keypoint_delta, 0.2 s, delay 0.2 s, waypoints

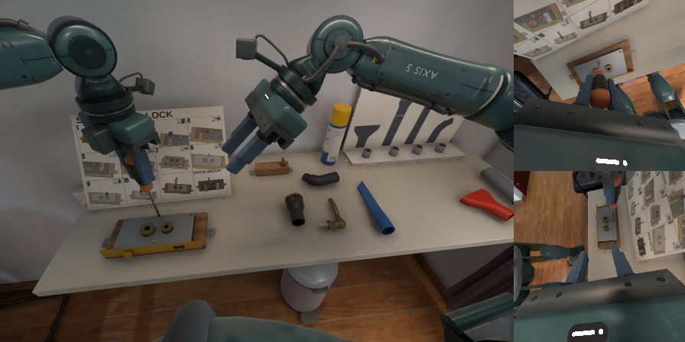R -40 219 287, -67 72 -17, -25 0 97, 43. L -215 272 301, -1 100 -1, 89 0 -46, 25. Base. Head -14 41. Camera 441, 0 66 75, 100 0 0

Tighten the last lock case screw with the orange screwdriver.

R499499500501501501501501501 L499500502479500531522500471 B500500500 E502500
